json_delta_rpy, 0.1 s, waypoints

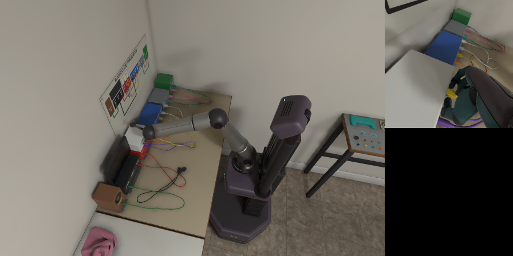R 651 11 95, 34 7 -94, -3 -100 -8, 11, tips 16 29 107, 17 66 108, 7 45 67, -10 41 59, -22 40 54. Base. Camera 195 763 1220, 15 -61 -78, -97 -23 0

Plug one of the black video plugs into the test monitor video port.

{"arm": {"position": {"x": -1.9, "y": -0.5, "z": 2.0}, "rotation": {"roll": -0.5, "pitch": 0.0, "yaw": -0.4}, "thumb": {"thumb_x": 1.0, "thumb_y": -0.2, "thumb_z": -0.7}, "index": {"index_x": 0.2, "index_y": 0.0, "index_z": 0.7}, "middle": {"middle_x": 0.0, "middle_y": -1.0, "middle_z": 5.0}, "ring": {"ring_x": 0.0, "ring_y": -0.6, "ring_z": 4.0}, "little": {"little_x": 1.2, "little_y": -1.2, "little_z": 4.2}}, "base": {"forward": -0.5, "left": 0.1, "turn_left": 0.0}}
